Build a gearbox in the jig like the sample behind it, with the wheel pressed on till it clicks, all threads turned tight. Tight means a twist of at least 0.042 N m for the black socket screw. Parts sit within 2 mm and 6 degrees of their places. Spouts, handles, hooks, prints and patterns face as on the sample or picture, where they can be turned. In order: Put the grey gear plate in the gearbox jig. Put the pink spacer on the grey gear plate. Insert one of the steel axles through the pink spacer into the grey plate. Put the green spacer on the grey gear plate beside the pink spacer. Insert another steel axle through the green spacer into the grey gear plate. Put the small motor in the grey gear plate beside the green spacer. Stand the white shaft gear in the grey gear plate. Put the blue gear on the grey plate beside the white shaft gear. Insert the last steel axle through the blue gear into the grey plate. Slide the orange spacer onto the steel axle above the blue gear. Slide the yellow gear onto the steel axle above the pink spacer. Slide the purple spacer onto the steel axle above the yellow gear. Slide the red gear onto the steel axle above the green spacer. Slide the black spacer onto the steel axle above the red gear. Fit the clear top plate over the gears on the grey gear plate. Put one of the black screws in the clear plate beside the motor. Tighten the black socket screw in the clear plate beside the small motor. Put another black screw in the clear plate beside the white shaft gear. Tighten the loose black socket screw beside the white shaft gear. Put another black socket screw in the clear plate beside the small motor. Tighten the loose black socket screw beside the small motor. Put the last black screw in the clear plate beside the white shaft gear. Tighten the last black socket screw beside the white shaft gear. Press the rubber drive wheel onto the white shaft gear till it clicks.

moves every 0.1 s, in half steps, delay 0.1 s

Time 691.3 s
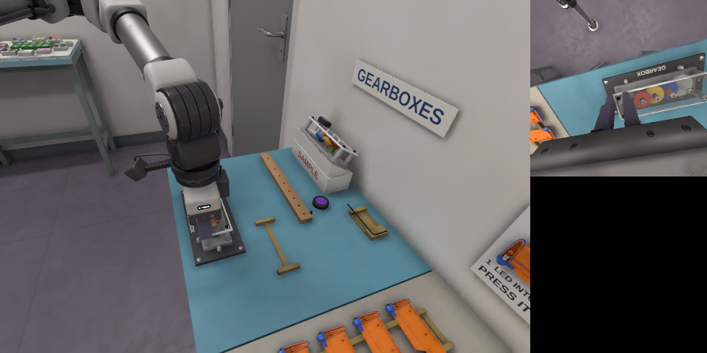C539 R482598332500600500450500587015e423512395

R500500500500458500500
R500500500500462500500
R500500500500462500500
R500500500500456500500
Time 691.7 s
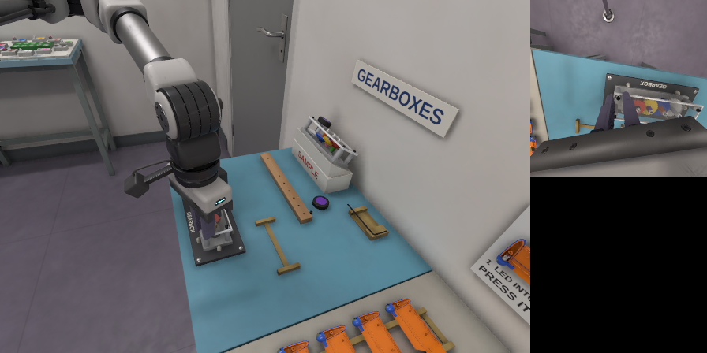C539 R482598332500600500426500567015e423512395

R500500500500430500500
R500500500500402500500
R500500500500386500500
R500500500500382500500
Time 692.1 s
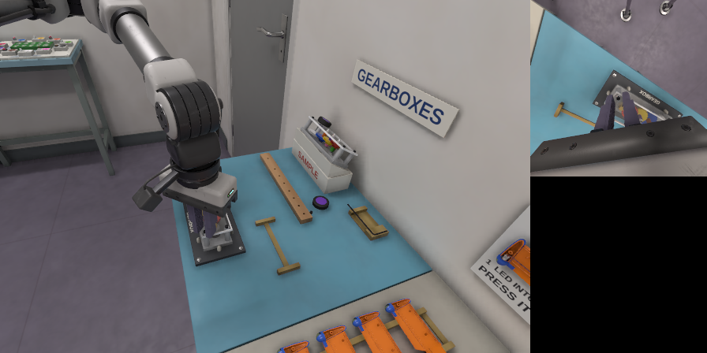C539 R482598332500600500402500519015e423512395

R500500500500380500500
R500500500500380500500
R500500500500382500500
R500500500500388500500
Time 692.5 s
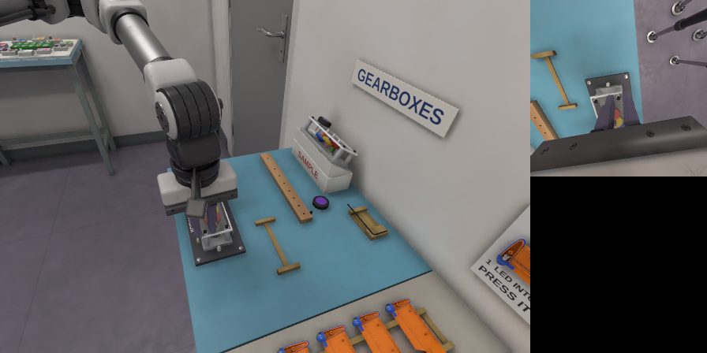C539 R482598332500600500420500440015e423512395

R500500500500412500500
R500500500500440500500
R500500500500456500500e499508501
R500500500500460500500
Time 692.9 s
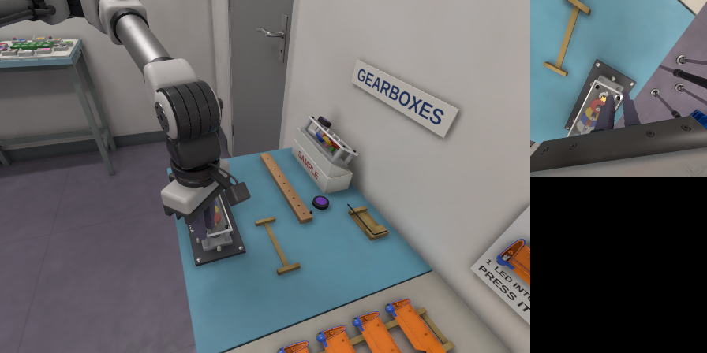C539 R482598332500600500464500407015e423513395

R500500500500462500500
R500500500500456500500
R500500500500430500500
R500500500501402501500
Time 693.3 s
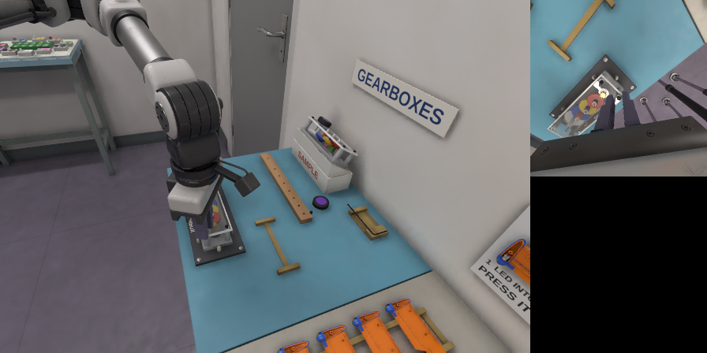C539 R482598332500600500494500400015e423514395

R500500500501386501500
R500500500500382500500
R500500500500382500500
R500500500500382500500
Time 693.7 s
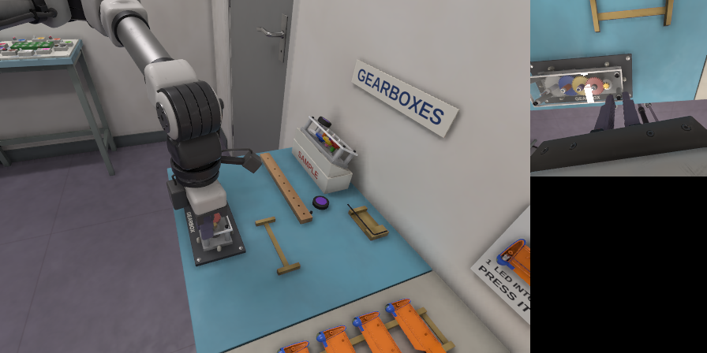C539 R482598332499600500567500425015e423514395

R501500499500380500500
R500500500501380499500
R500500500500382500500
R500500500500390500500
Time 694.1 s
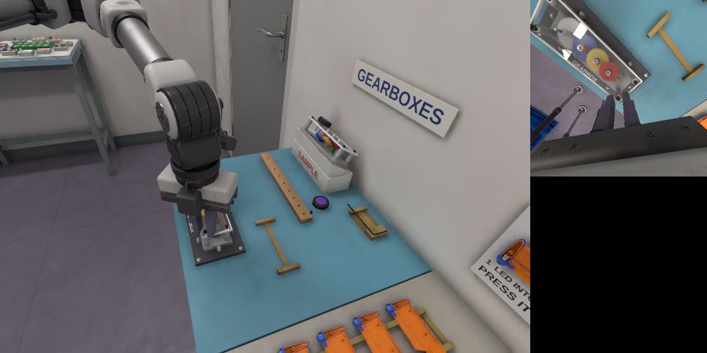C539 R482598331500600500600500499015e423515395

R500500500500426500500e499510501
hold
hold
R500500500500500500485
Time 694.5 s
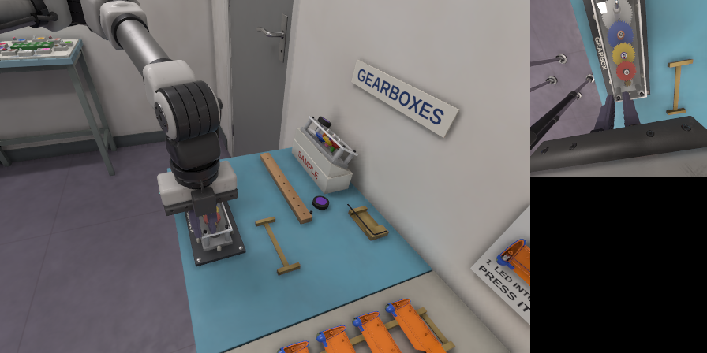C539 R482598331500600500591500541015e423516395

hold
hold
hold
R500500500500508500500
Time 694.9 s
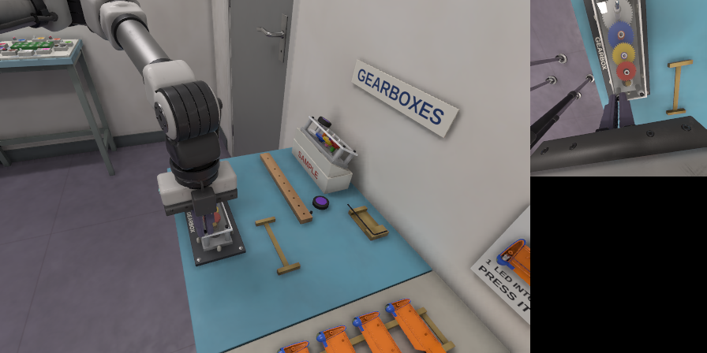C539 R482598331500600500591500541005e423516395

R500500500500542500500
R500500500500580500500
R500500500500602500500
R500500500500606500500
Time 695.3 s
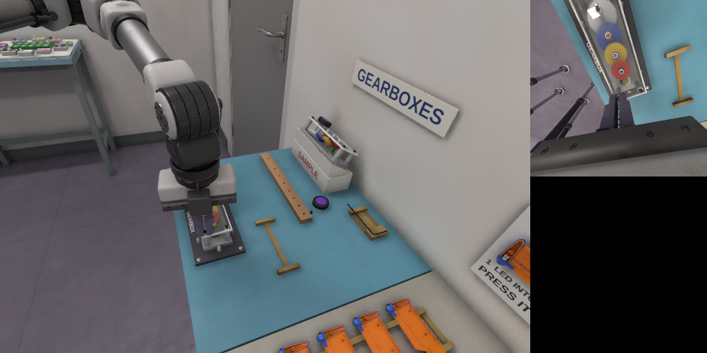C539 R482598331500600500600500505005e423515395

R500500500500606500500
R500500500500606500500
R500500500500608500500
R500500500500608500500
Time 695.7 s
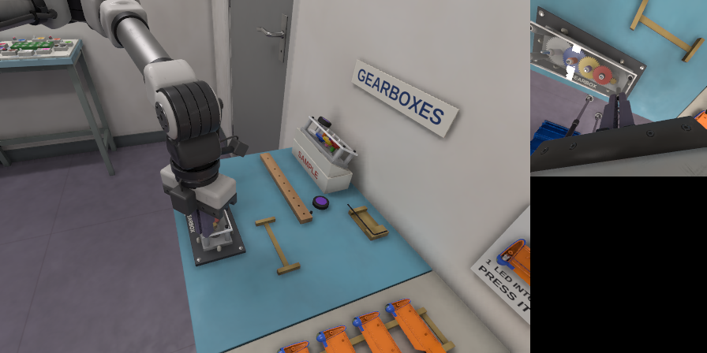C539 R482598331499600500577500436005e423514395

R500500500500606500500
R500500500500606500500
R500500500500606500500
R500500500500606500500
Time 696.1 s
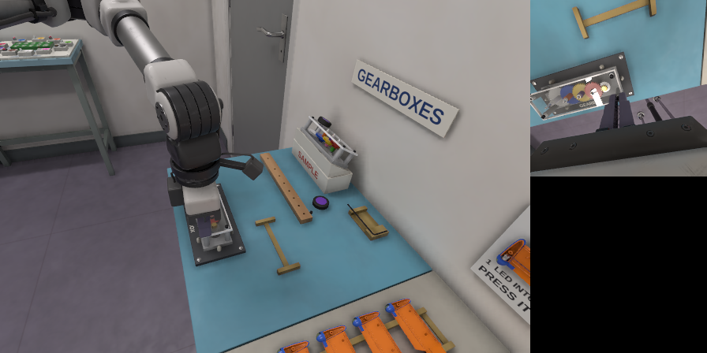C539 R482598331499600500513500401005e423513395

R500500500500598500500
R500500500500592500500
R500500500500588500500
R500500500500580500500
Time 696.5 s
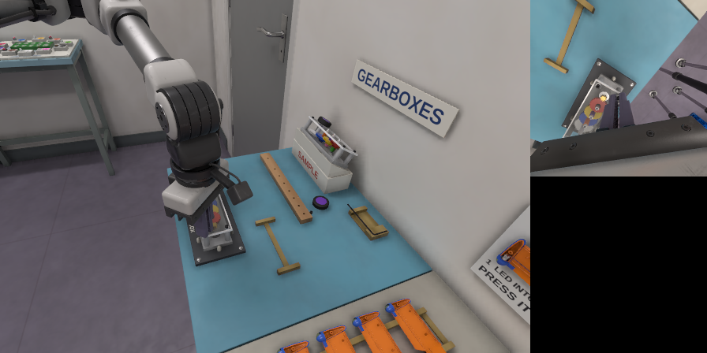C539 R482598331499600500448500415005e424513395

R500500500500552500500
hold
hold
hold
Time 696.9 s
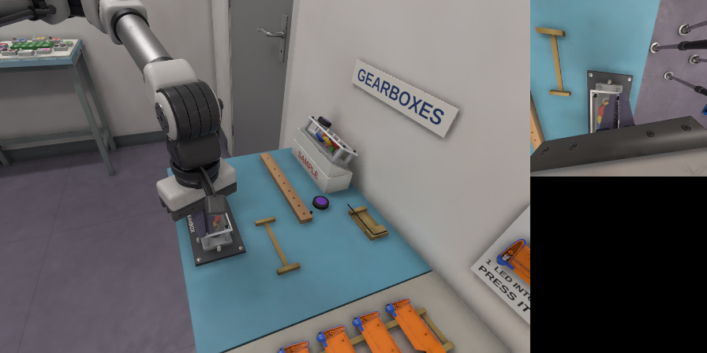C539 R482598331500600501425500434005e424512395

R500500500500532500500
R500500500500566500500
R500500500500584500500
R500500500500584500500
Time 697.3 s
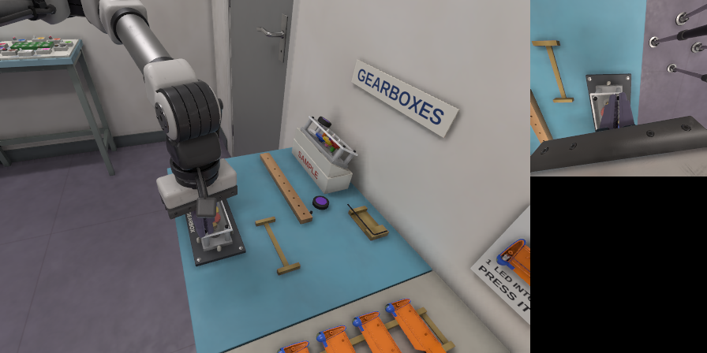C539 R482598331500600501409500459005e424512394

R500500500500586500500
R500500500500586500500
R500500500500584500500
R500500500500584500500
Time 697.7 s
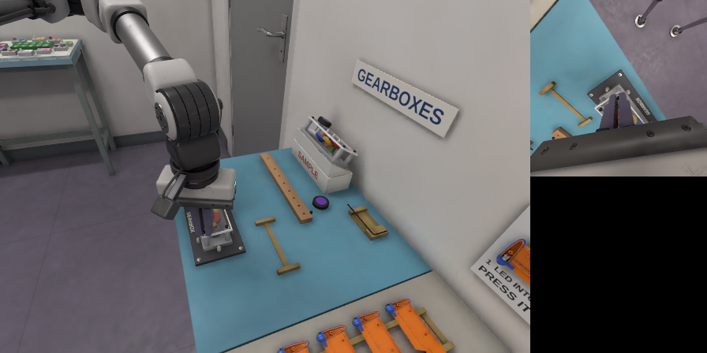C539 R482598331500600501401500517005e424512394

R500500500500586500500
R500500500500500500500
hold
hold
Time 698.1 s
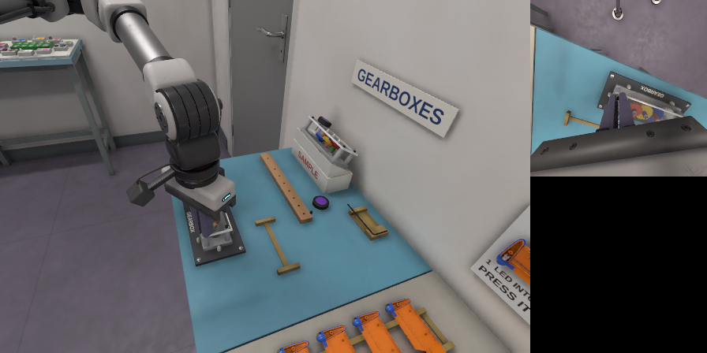C539 R482598332500600501409500540005e424511394

hold
hold
R500500500500502500500
R500500500500510500500
R500500500500520500500
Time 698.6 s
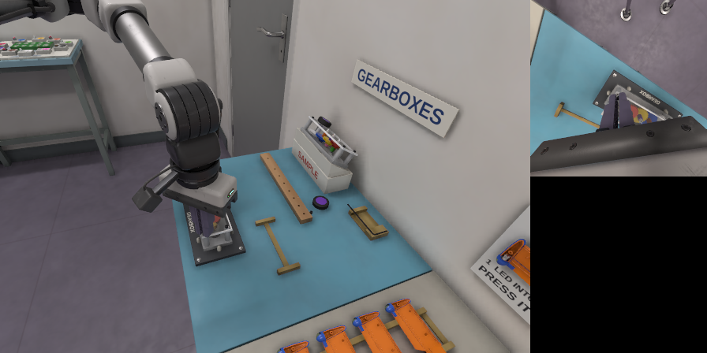C539 R482598332500600500408500540005e424511394

R500500500500522500500
R500500500500516500500
R500500500500508500500
hold
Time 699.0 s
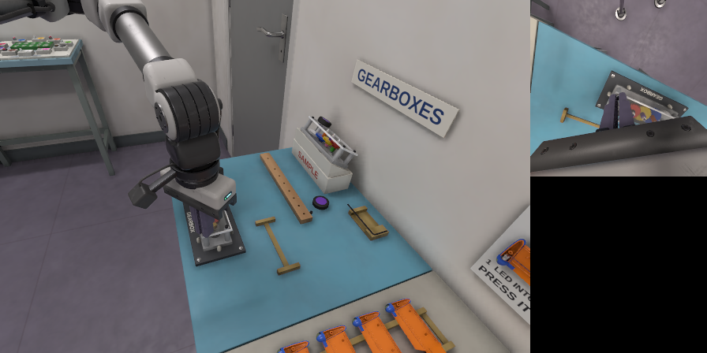C539 R482598331500600500413500550005e424511394

hold
R500500500500510500500
R500500500500520500500
R500500500500520500500
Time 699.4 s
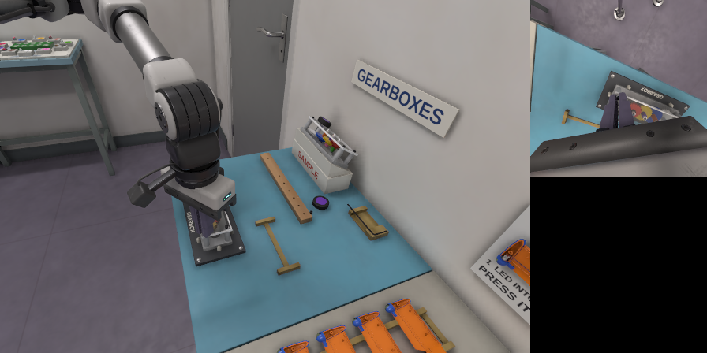C539 R482598331500600500417500556005e424511394

R500500500500514500500
R500500500500508500500
hold
hold
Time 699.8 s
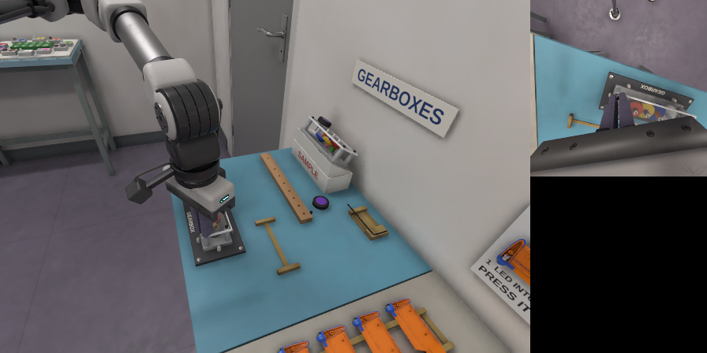C539 R482598331500600500421500561005e424511394

R500500500500512500500
R500500500500522500500
R500500500500524500500
R500500500500518500500
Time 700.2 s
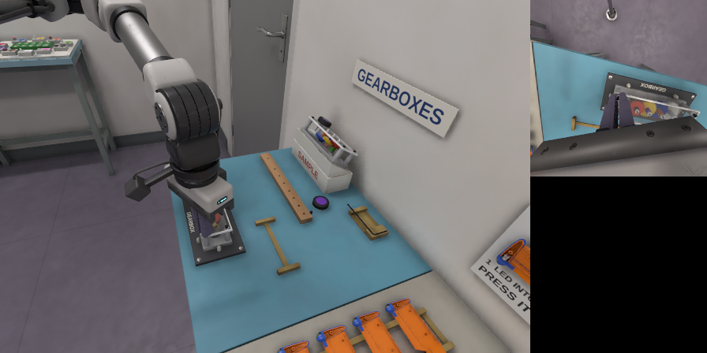C539 R482598331500600500428500569005e424511394

hold
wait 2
R500500500500500500511
hold
hold
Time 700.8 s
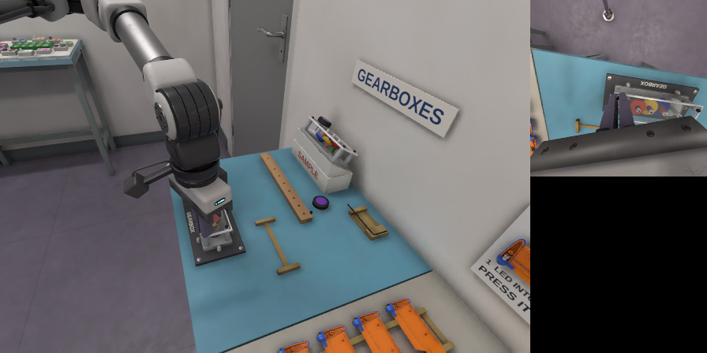C539 R482598331500600500431500572005e424511394

hold
hold
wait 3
R504488501
R510478504500496500504
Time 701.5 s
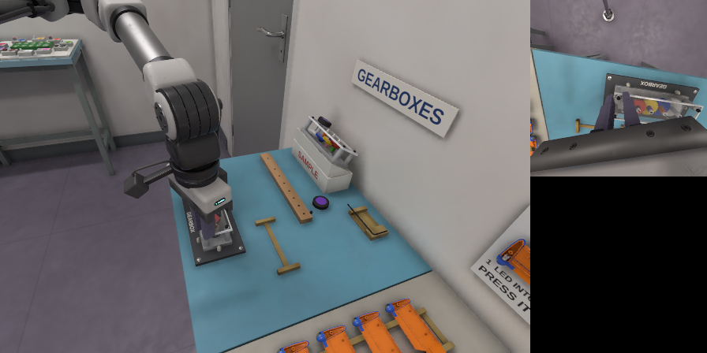C539 R483597332500600500431500572016e424511394

R523474510500488500500
R539478517500480500500
R555490526500472500500
R565500530500466500500
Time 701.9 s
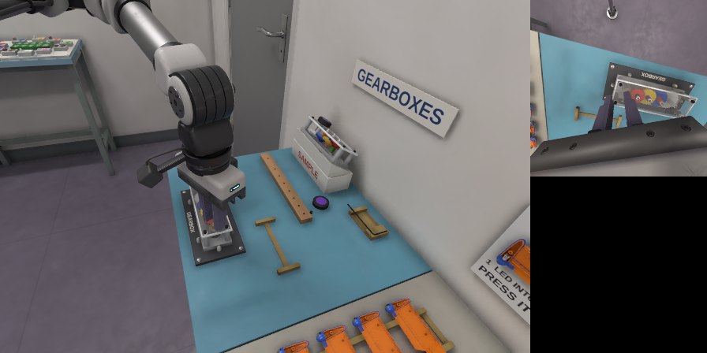C539 R490593335500600500422500563020e426509393

R569508531500462500500
R571512530500464500500
R569514531500464500500
R569514531500464500500
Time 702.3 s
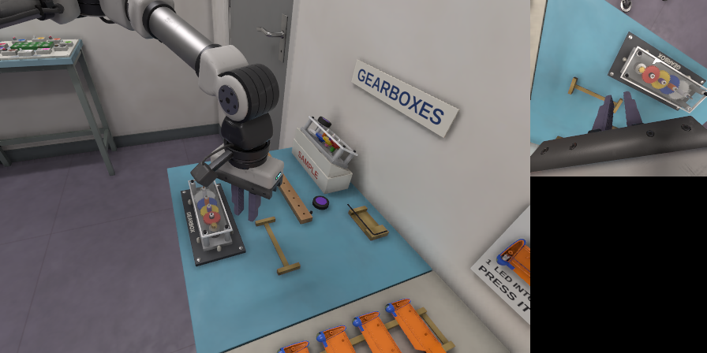C539 R504595341499600500409499541020e432512391

R571514533501464499500
R571514533501464499500
R569514531501464499500
R569514531501464499500
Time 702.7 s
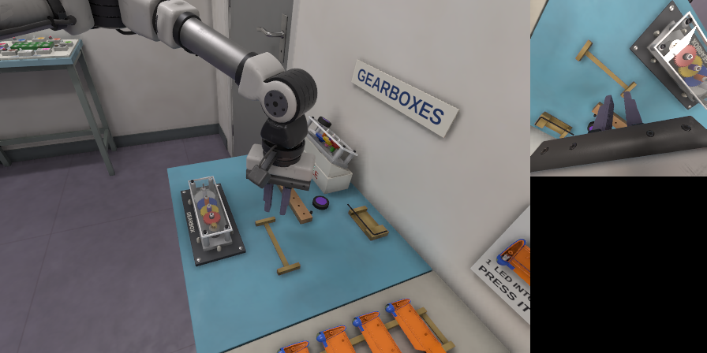C539 R518597348500600500401500516020e440516387

R568514530500464500500
R563516529499466499500
R553516525501472499500
R543516521501478499500
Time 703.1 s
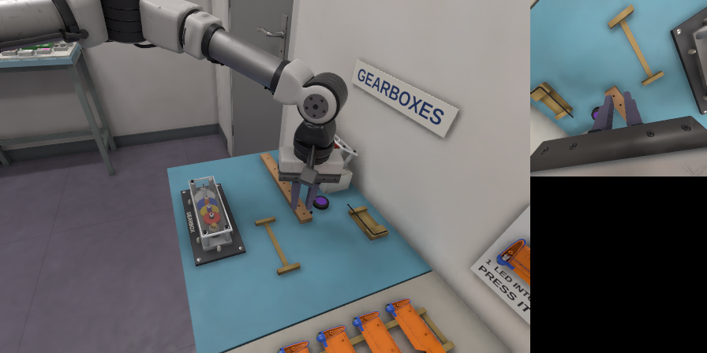C539 R531600354500600500400500493020e448520382

R530514512501484499500
R517514508
R507510504500496500500
hold
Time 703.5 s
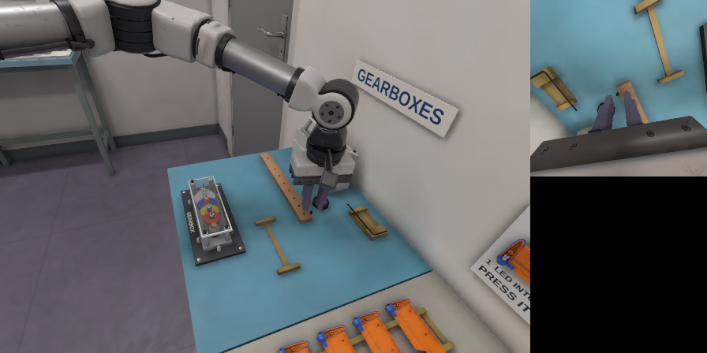C539 R535603356500600500401500485020e451523379

hold
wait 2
R500502500
R500506500
R500510500
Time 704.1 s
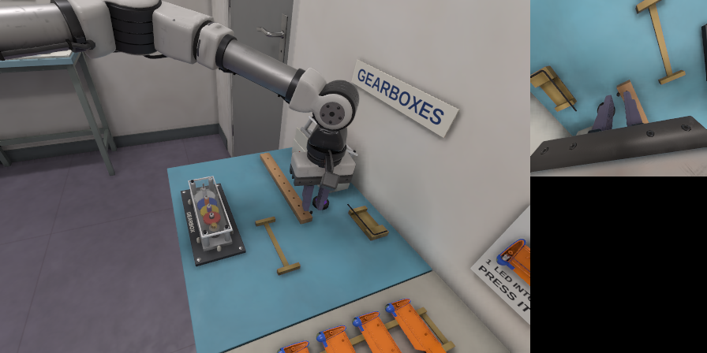C539 R536603355500600500401500485020e451523379

R501512499
R501514499501500499500
R500512500
R499508501
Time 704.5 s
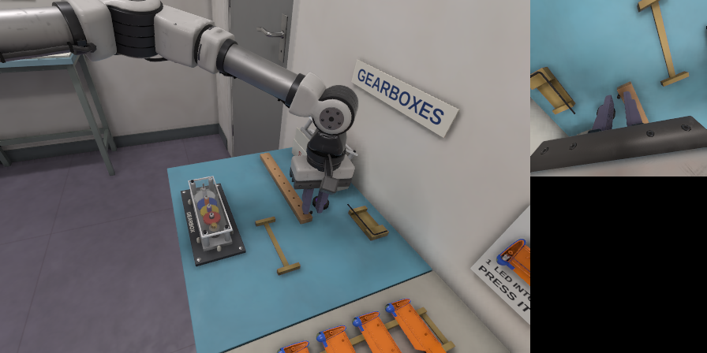C539 R536606355500600501401501485020e451524379

hold
R500502500
R500500500500500500481
hold
hold
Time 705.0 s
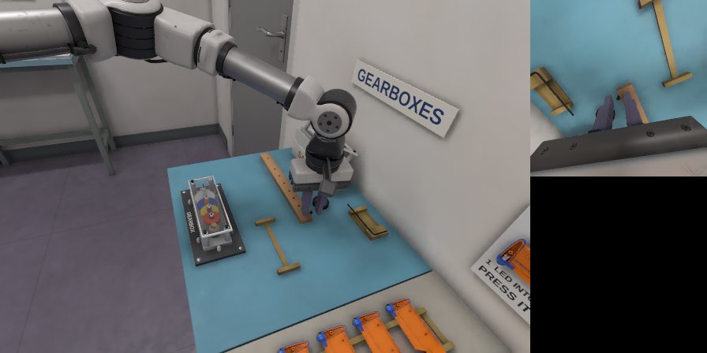C539 R536607355501600501401501485020e451524379

hold
hold
hold
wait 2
R501488499
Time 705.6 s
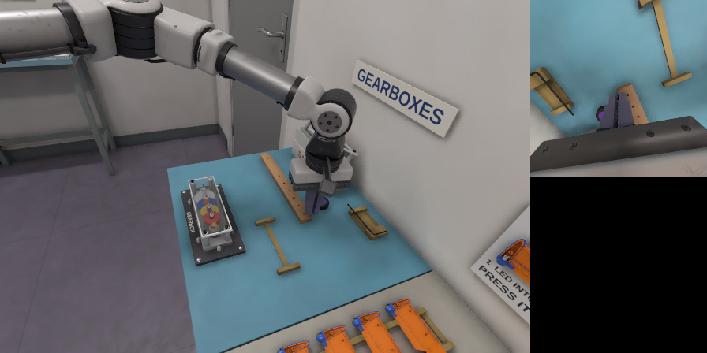C539 R536607355501600501401501485005e451524379

R499472499
R489458503500494500500
R475454507500488500500
R457460512499478501500
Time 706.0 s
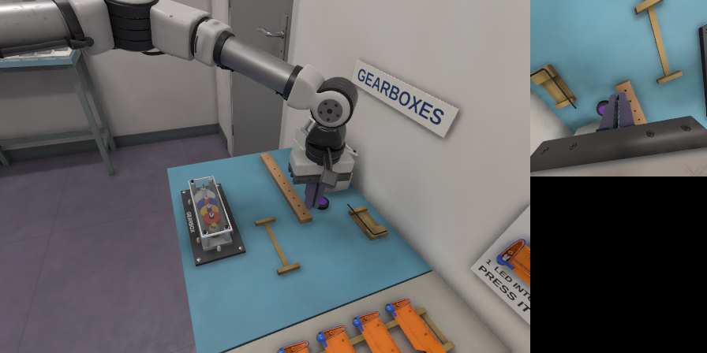C539 R533600356501600501402501481005e448520381

R443470515499470501500
R434482518500464500500
R433488517500464500500
R430494517499464501500
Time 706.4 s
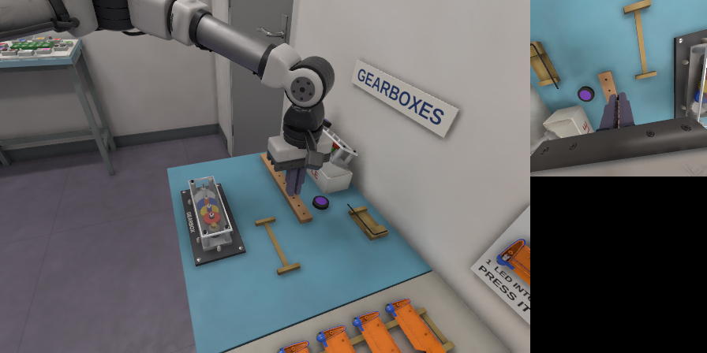C539 R521595359501600501409501459005e437514388

R431494518499464501500
R431494518500462500500
R431492518500462500500
R430494517500464500500
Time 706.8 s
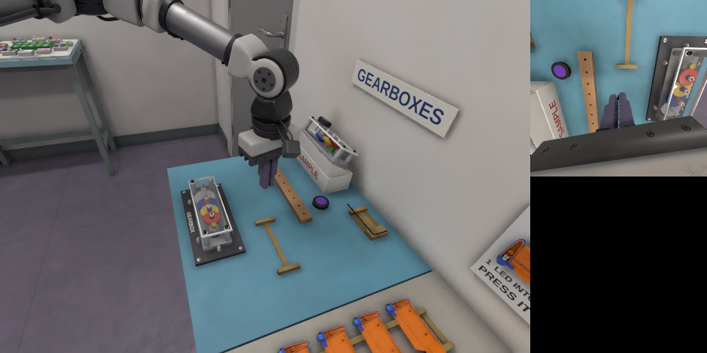C539 R507594363501600501423501436005e425510394

R431494518499464501500
R431494518499464501500
R431494518500464500500
R433494517500464500500
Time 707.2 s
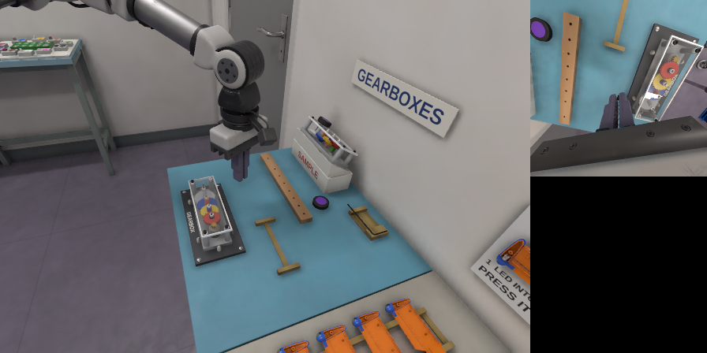C539 R492593366500600500441501419005e412506397

R437496515500466500500
R445500515499470501500
R457504512499476501500
R471508508500484500500
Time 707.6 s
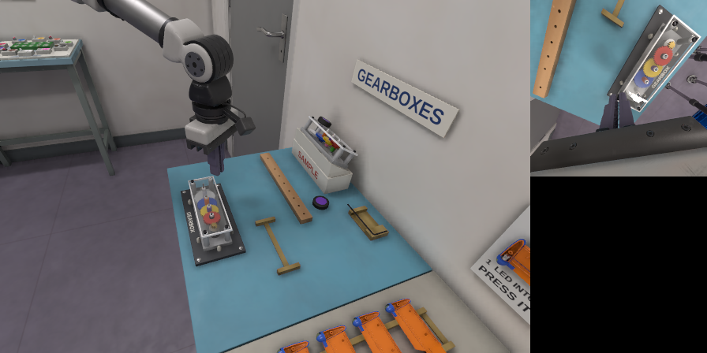C539 R481592369500600500460500408005e401503398

R483510504500492500500
R493506502
hold
R500500500
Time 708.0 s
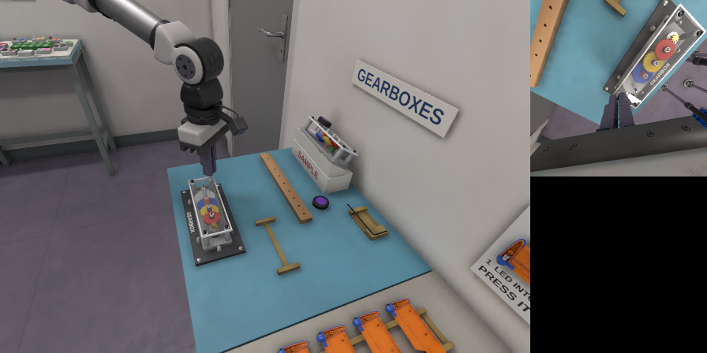C539 R479594370500600500464500407005e399503398

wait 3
R499502501
R497504500
R497508500
R500512500
R500512500
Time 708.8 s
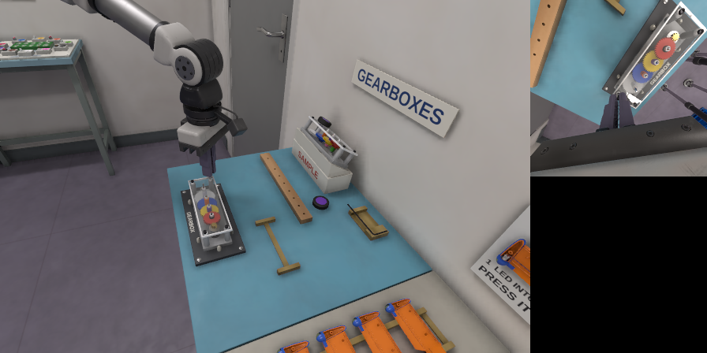C539 R478595370500600500463500407005e399504399

R501508499
R501504499
R503504500
R501506501
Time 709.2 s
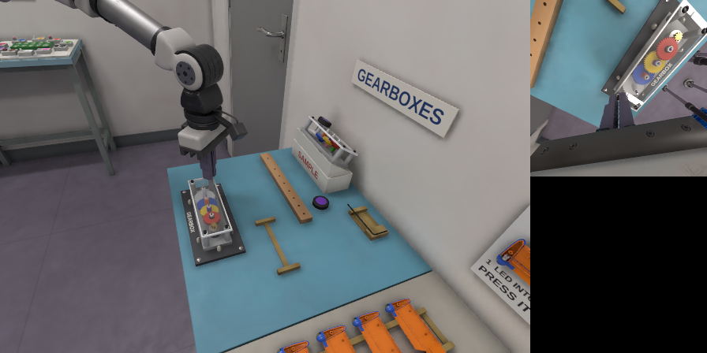C539 R479596370500600500463500407005e400505399

hold
R500500500
hold
hold
hold
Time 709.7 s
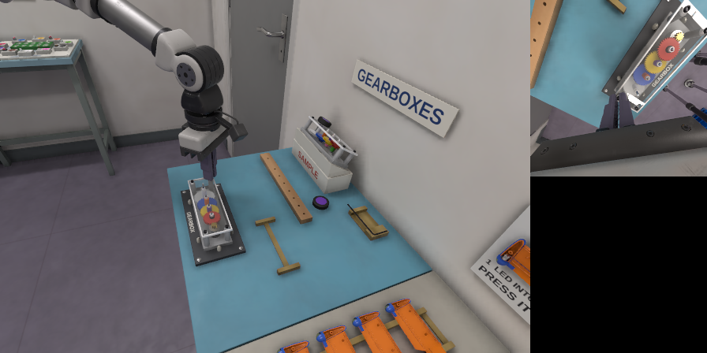C539 R479597370500600500463500407005e400505399

hold
hold
R500500500500540500500
R500500500500582500500
R500500500500604500500
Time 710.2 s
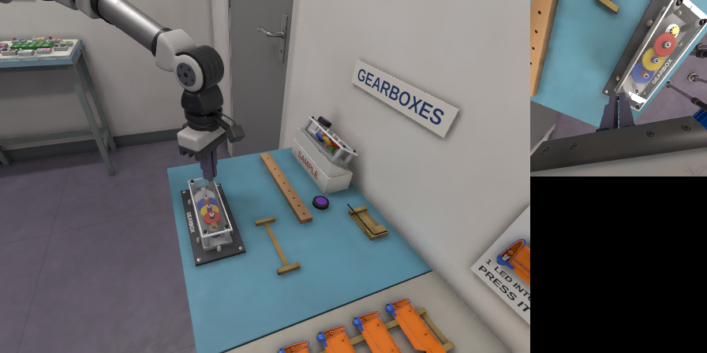C539 R479597370500600500440500420005e399505399

R500500500501606501500
R500500500501606501500
R500500500500608500500
R500500500500608500500
